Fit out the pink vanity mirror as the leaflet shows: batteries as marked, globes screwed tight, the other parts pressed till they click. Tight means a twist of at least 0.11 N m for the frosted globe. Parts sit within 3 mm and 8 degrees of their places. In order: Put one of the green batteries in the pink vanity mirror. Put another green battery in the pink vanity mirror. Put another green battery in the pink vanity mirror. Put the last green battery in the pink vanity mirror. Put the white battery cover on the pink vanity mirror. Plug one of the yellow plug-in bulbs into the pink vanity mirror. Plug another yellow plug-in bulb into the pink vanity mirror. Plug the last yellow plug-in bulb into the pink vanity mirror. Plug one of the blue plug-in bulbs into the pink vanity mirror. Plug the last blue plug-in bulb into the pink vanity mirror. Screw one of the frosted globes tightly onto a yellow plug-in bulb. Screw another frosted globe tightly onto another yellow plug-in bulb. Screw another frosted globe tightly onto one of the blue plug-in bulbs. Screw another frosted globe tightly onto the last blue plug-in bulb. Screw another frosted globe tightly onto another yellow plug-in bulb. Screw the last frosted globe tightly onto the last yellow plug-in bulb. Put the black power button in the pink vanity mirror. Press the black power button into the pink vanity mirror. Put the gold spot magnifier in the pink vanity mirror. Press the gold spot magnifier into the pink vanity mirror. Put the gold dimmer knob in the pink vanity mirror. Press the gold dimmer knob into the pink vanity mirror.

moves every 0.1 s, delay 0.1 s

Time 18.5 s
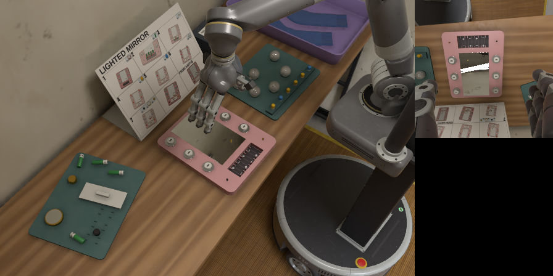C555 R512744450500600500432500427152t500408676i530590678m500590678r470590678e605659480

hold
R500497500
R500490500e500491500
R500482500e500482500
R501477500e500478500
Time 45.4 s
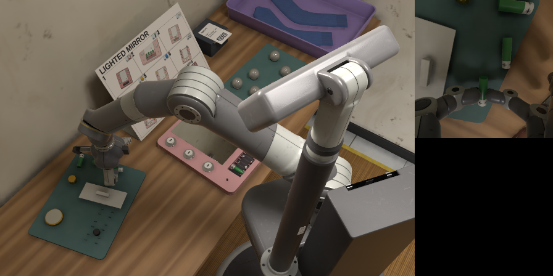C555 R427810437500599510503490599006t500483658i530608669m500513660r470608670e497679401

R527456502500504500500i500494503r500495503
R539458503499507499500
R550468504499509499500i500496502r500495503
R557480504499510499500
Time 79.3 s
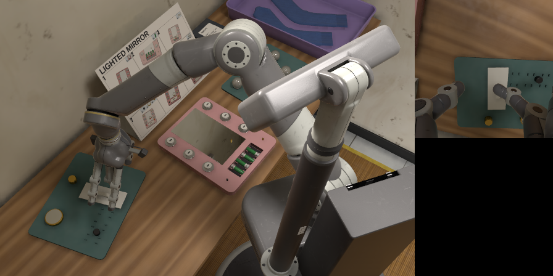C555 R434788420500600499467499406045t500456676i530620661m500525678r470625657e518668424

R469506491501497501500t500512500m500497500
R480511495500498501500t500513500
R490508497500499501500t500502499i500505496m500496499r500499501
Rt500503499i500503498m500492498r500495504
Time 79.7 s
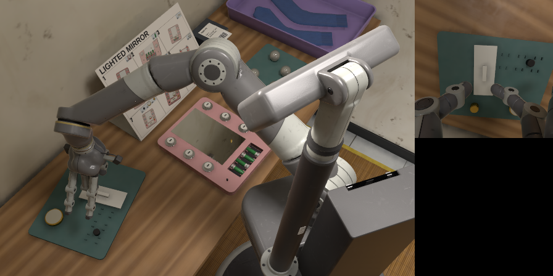C555 R419791415501600500472500404029t500470676i530620661m500522678r470625657e507677421

Rt500501500i500505496m500499500r500499500
R501500501t500505499i500502498m500497499r500499501
Rt500501500i500502498m500505501r500503497
Rt500501500m500501500r500502499
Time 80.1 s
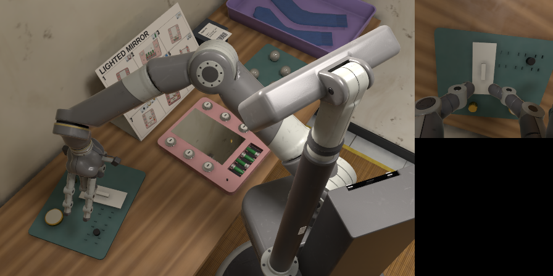C555 R418791415500600500472500404022t500473676i530623658m500518677r470623658e506678421

R501503500t500501501i500503497m500504501
R501511500t500501500i500503497m500498500
R502523500t500505499i500500499m500493498r500496503
R502534499500499500500t500509497i500496503m500487495r500492507
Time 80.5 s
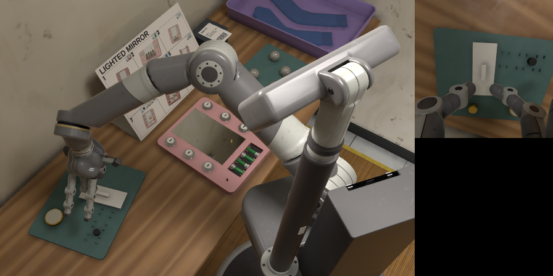C555 R418794415500600500472500404023t500474676i530621660m500520678r470625657e506679421

R502535499t500501500i500505496m500504501r500501499
R501524500t500499501i500509492
R500513501t500501501i500509492m500502503
R500507501t500503501m500498501
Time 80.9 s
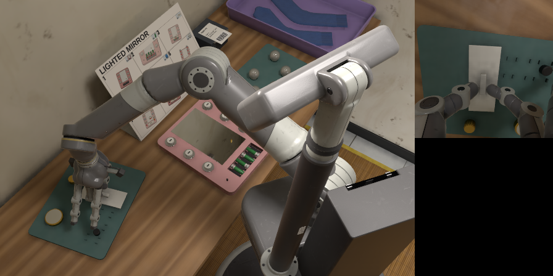C555 R419808415500600500473500404019t500477675i530622660m500519678r470622659e501685423

R500505500m500496500
Rt500504500m500495500
Rt500504500i500503497m500495500
Rt500505500m500495500
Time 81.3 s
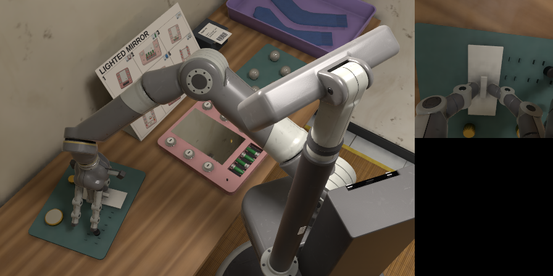C555 R419809415500600500473500404011t500481676i530621660m500515678r470622659e501686423

Rt500501500m500498499
Rt500504498i500502498m500493496r500500499
Rt500507497i500498502m500487494r500496503
Rt500509496i500494505m500486494r500492506
Ri500492506m500486494r500493505
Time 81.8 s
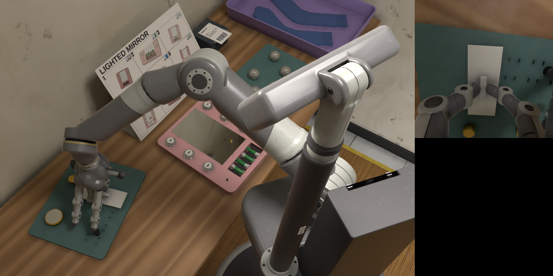C555 R419809415500600500473500404007t500483676i530619662m500513677r470619662e501686423

Ri500492506r500496503
R500499500i500494504r500499501
R500496500i500494504
R500487500
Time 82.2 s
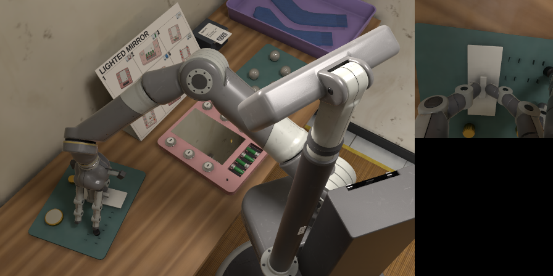C555 R419809415500600500473500404006t500483675i530611668m500512677r470608671e501686423

R501472500i500495503r500499500
R503459501500501500500
R509454503500504500500
R518462505500509499500i500497502m500487495r500496502
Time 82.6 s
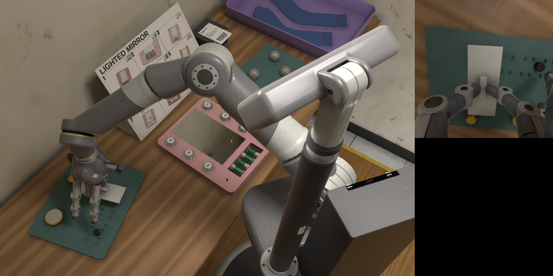C555 R419798415499600500472500404006t500483675i530605672m500512677r470607671e505680422

R530480508500515499500i500497502r500494504
R541495511500520499500
R550500515500524500500i500499500r500495502
R556500516499527500500r500499500
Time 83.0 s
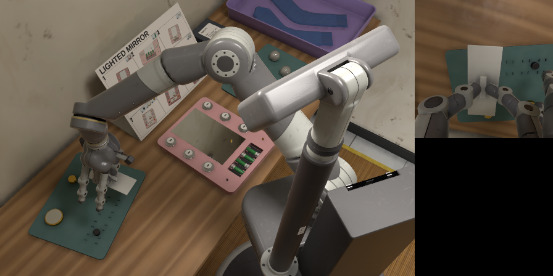C555 R431788419500600501452500412006t500483675i530602674m500512678r470603673e516668421

R559499516499528500500
R559499516500528499500i500497501r500497501
R559500516500529499500
R558500516499529499500i500496502
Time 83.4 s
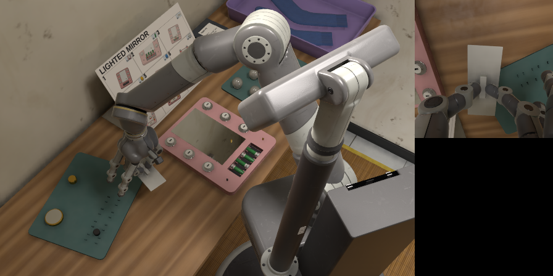C555 R457788426499600501420500440006t500483675i530601674m500512678r470600674e533655418

R558500517499528499500i500496502r500497501
R558500517500528499500
R558500516500528499500
R559499516500528499500
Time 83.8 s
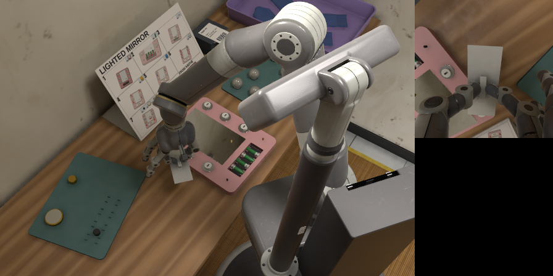C555 R483788433499600500402499480006t500483675i530596676m500512678r470595676e547647411

R559499517500528499500
R558500516499528499500
R558500516499528499500
R555500515500526499500
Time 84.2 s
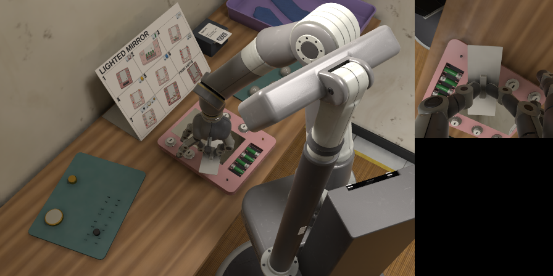C555 R509788440499600500403499524006t500483675i530596676m500512678r470595676e558642403

R548500513500523499500
R538502511500519499500
R526508508500513499500
R516511504500507499500
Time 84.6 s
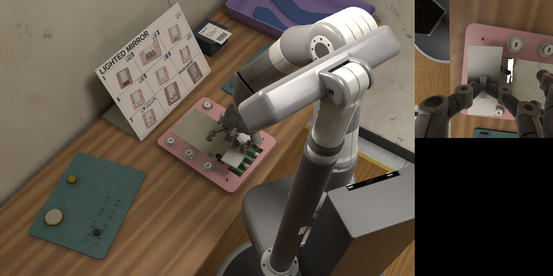C555 R530789447499600500418500557006t500483675i530596676m500512678r470595676e564640399

R506507502
R501502500
hold
hold
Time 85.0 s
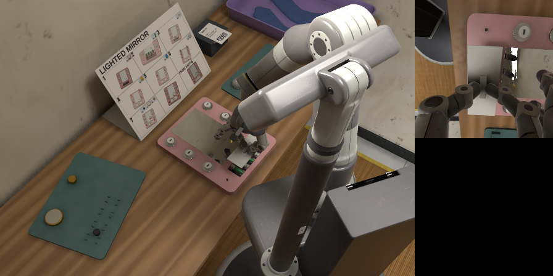C555 R534792447500600500421500562006t500483675i530596676m500512678r470595676e564641402

R499507501501500499500
R499515501
R499524500501500498500
R499530500501500498500
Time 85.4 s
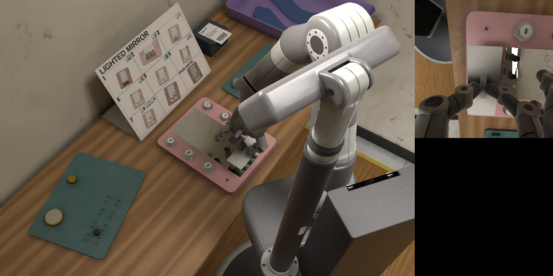C555 R534795448501600500421500562006t500483675i530596676m500512678r470595676e563642405

R499525500
R499515500
R500508499
R501507500
